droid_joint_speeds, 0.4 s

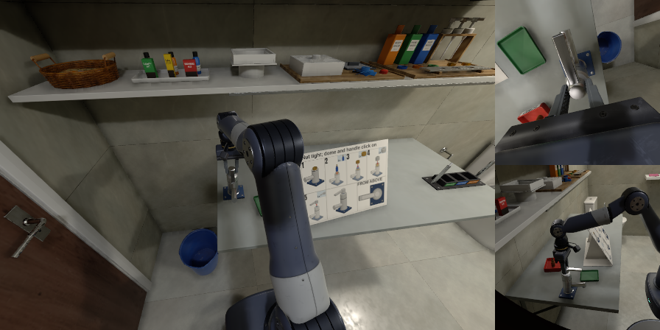R joints -9 43 59 0 79 13, 597 84 153, -2 0 -100, 7 100 0, 32. Torso joints 492. Base. Head -12 40. Camera 25 136 667, 74 -16 -65, -21 -98 0

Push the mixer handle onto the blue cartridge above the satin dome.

[0.00, -0.01, 0.01, -0.01, -0.01, 0.01, 0.46, 0.000, 0.000, 0.000, 0.000, 0.00, 0.00]
